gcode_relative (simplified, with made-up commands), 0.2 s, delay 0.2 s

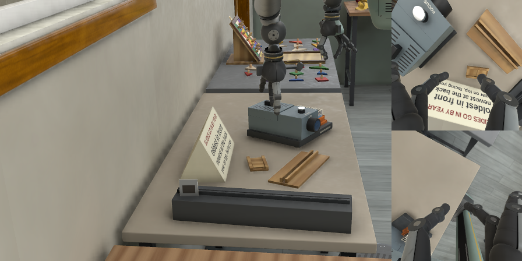R 350 -412 192, 0 0 -100, -72 -70 0, 27, tips 0 -23 145, 23 99 132, 0 21 147, -23 103 129. L 389 222 171, 3 -8 -100, -47 88 -8, 57, tips 0 51 145, 23 -103 128, 0 -23 147, -23 -103 128. Base. Camera -139 1845 702, 42 -84 -34, -90 -43 -6

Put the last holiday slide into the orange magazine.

T1 G91 G1 X0.0 Y0.0 Z0.0 A0.0 B0.0 C0.0 S27.1
T2 G91 G1 X10.2 Y55.9 Z0.7 A0.2 B0.0 C9.0 S56.4
